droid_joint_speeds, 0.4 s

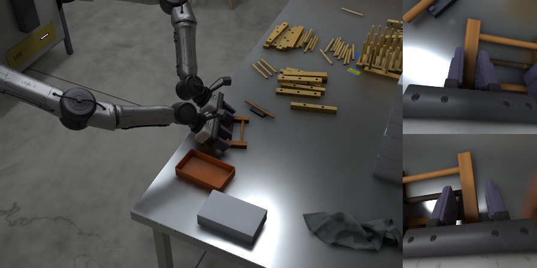R joints 65 -13 -86 35 -151 34 51, 711 152 25, 71 31 -63, 40 -92 0, 42. L joints 83 33 -120 86 26 -61 -67, 663 268 26, 70 31 -64, 40 -92 0, 19. Torso joints 282. Base. Camera 1320 -938 1276, -39 60 -70, 86 51 -3

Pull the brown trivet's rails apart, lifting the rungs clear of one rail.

[0.00, 0.00, 0.00, 0.01, 0.00, 0.01, 0.00, 1.00, 0.00, 0.00, 0.00, 0.00, 0.00, 0.00, 0.00, 1.00, 0.000, 0.000, 0.000, 0.000]
